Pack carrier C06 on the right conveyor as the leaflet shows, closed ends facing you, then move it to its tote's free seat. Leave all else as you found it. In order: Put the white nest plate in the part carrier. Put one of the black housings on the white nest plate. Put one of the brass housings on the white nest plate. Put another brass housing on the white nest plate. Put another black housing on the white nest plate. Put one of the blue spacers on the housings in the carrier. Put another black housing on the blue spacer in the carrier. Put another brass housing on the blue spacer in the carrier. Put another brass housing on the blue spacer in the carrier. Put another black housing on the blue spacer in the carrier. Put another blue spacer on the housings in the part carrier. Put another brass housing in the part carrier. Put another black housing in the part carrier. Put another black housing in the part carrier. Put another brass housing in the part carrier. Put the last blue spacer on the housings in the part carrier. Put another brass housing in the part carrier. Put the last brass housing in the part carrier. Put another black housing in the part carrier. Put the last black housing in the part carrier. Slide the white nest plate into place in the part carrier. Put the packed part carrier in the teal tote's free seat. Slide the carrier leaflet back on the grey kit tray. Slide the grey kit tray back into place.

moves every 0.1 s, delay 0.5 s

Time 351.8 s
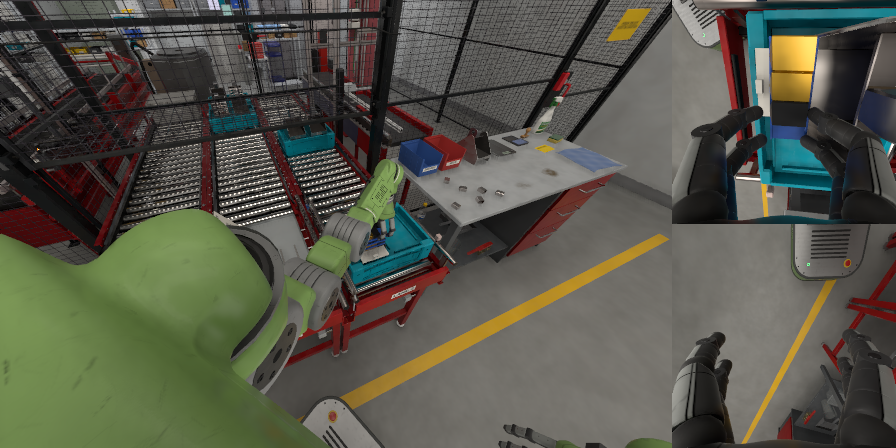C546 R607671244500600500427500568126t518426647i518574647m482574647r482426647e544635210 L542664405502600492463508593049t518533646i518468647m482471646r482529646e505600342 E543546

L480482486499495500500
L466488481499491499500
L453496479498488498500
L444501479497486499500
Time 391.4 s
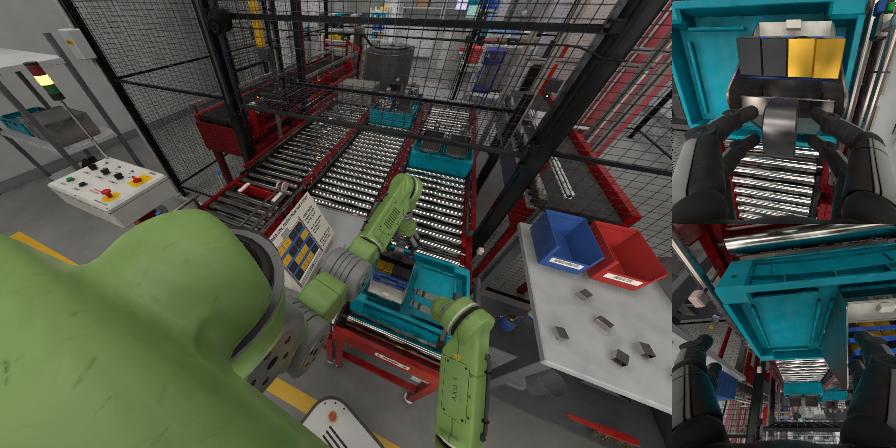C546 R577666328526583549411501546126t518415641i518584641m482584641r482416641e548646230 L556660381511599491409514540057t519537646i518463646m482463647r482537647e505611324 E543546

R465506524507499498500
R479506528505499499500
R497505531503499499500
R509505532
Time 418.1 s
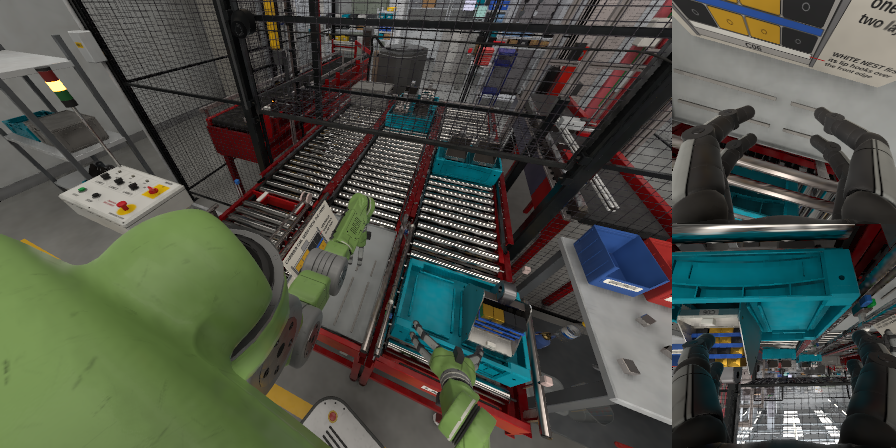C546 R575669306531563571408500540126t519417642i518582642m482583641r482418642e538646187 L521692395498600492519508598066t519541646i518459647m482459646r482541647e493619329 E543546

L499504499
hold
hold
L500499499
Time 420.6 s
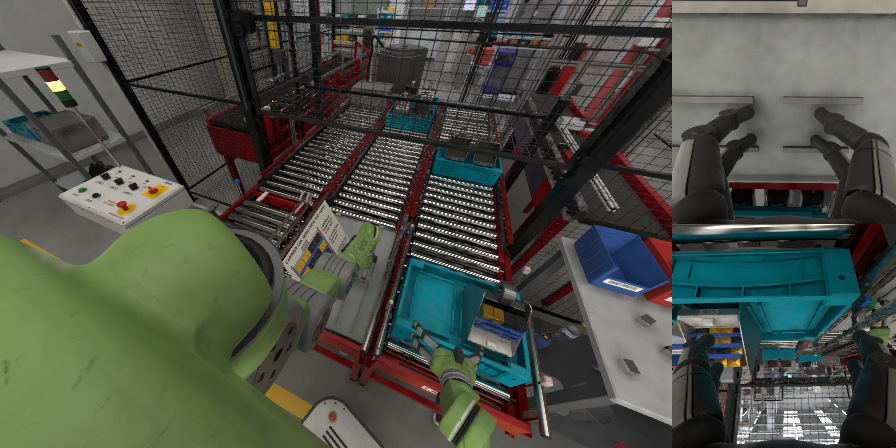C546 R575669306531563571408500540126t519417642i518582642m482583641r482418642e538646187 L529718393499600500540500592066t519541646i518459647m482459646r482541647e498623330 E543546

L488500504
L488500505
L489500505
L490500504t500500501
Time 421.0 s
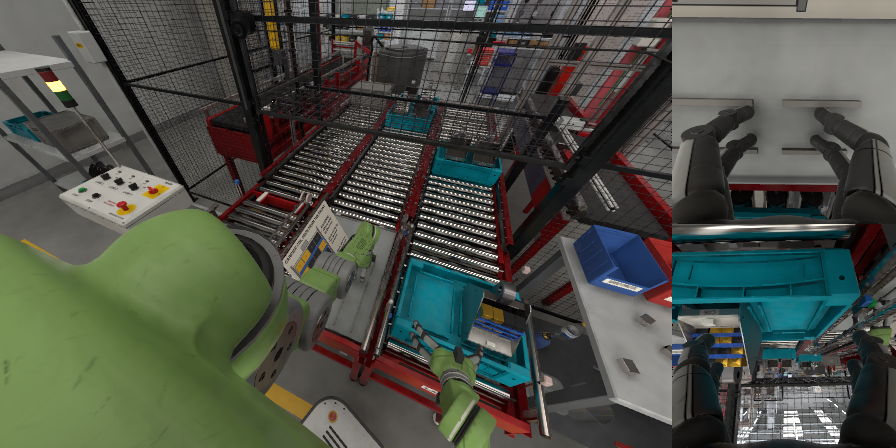C545 R575669306531563571408500540126t519417642i518582642m482583641r482418642e538646188 L528718394500600500539500592066t519541646i518459646m482459646r482541647e497623331 E543546

L492500503i500502500
L494500502
hold
L498499500
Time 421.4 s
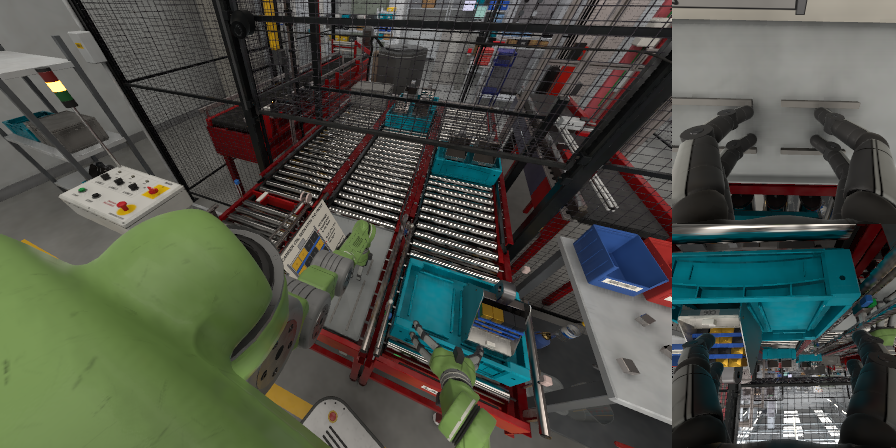C545 R575669306531563571408500540126t519417642i518582642m482583641r482418642e538646188 L524718396500600500539500592067t519541646i518458646m482459646r482541647e496623332 E543546

L501492498i500502500
L503482496t500501500
L506469491
L508459488t500502499i500497500m500498500r500502500e498498483
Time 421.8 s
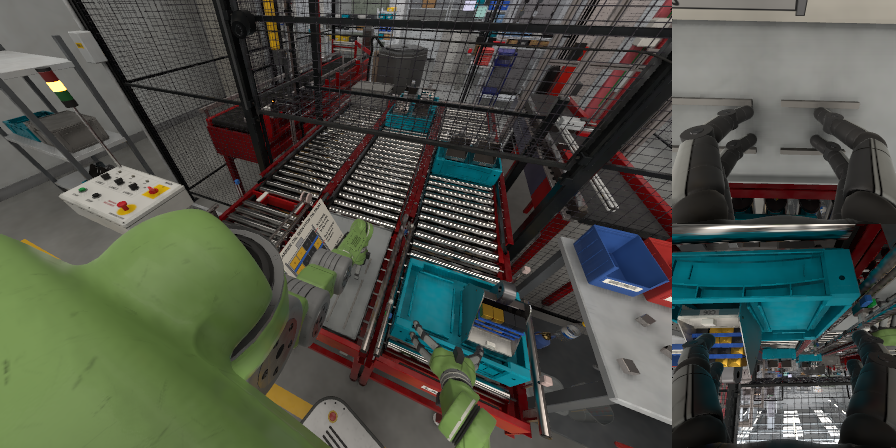C545 R575669306531563571408500540126t519417642i518582642m482583641r482418642e538646188 L522718397500600500540500592067t518541647i518458646m482459646r482541647e495622333 E543546

L508455484t500502500
L507454481t500502500m500497500r500503500
L507455480t500505500i500494500m500494500r500506500
L506457481i500495500
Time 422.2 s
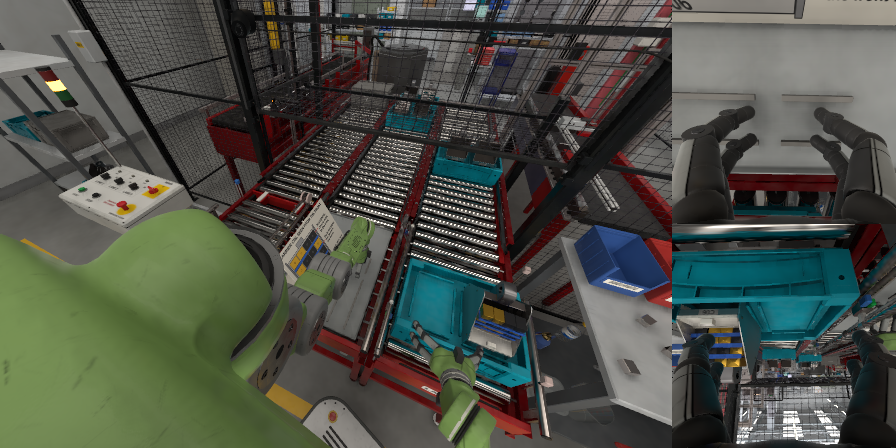C546 R575669305531563571408500540126t519417642i518582642m482583641r482418642e538646187 L524713396500600500540500592066t518541647i518460646m482459646r482541647e494623330 E543546

L505463483
L504470485
L503476488
L502482491
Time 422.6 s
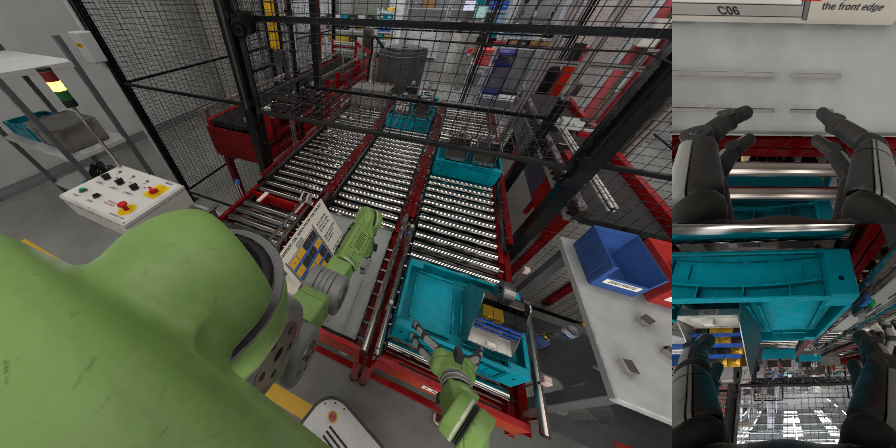C545 R575669306531563571408500540126t519417642i518582642m482583641r482418642e538646188 L527693390500600501540499592071t518543647i518457646m482457646r482543647e493624321 E543546

L501490494
L500496498
L500498499
L500499499
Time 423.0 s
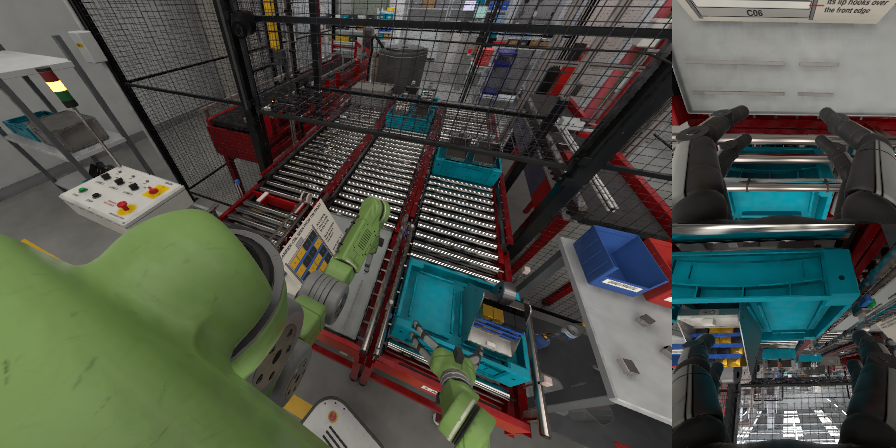C546 R575669306531563571408500540126t519417642i518582642m482583641r482418642e538646188 L529678383500600501540499592079t518547647i518453646m482453646r482547647e492621315 E543546

hold
hold
hold
hold
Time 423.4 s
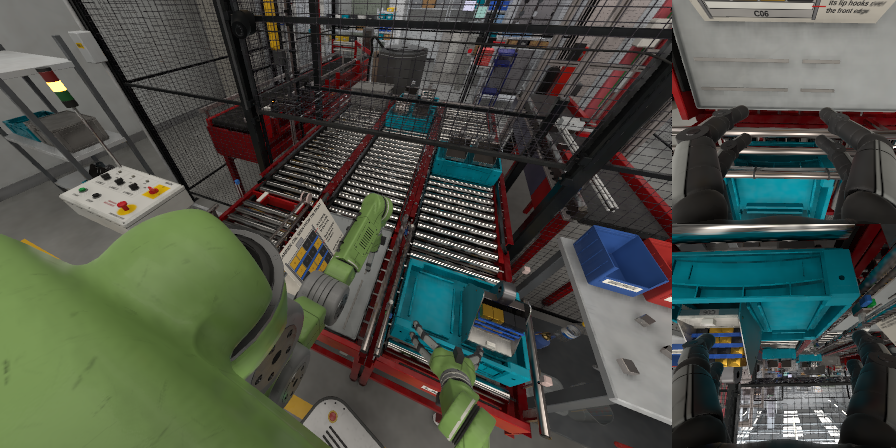C546 R575669306531563571408500540126t519417642i518582642m482583641r482418642e538646188 L529675381500600500540500592079t518547647i518453646m482452646r482547647e492620314 E543546

hold
hold
hold
hold
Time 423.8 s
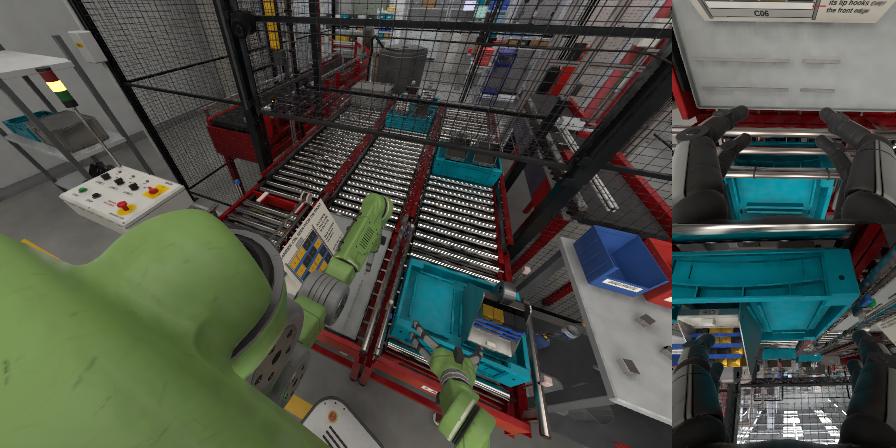C546 R575669306531563571408500540126t519417642i518582642m482583641r482418642e538646187 L529675381499600500540500592079t518547647i518453646m482452646r482547647e492620314 E543546

hold
hold
hold
hold
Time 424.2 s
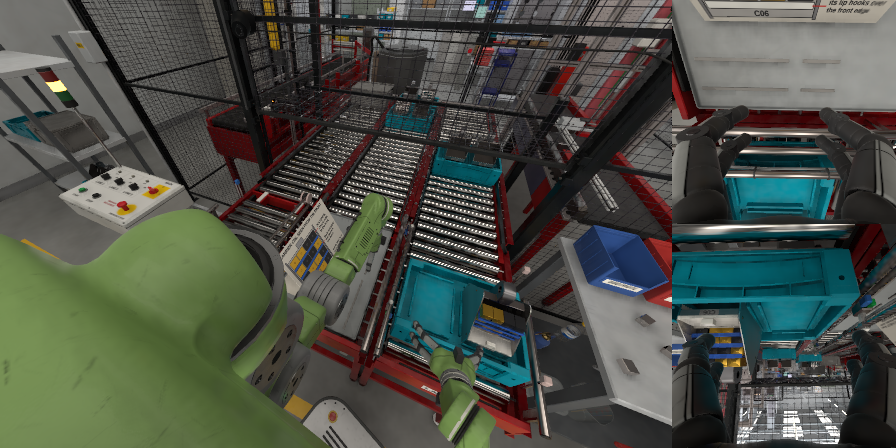C546 R575669306531563571408500540126t519417642i518582642m482583641r482418642e538646187 L530675381499600500540500592079t518547647i518453646m482452646r482547647e492620314 E543546

done
